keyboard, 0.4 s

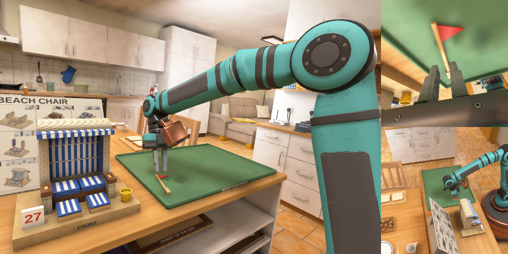R -79 279 669, 19 89 -41, 91 0 42, 17. Base. Camera 1136, 2 18 98, 100 -9 0

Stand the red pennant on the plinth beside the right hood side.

> d1 f15 s1
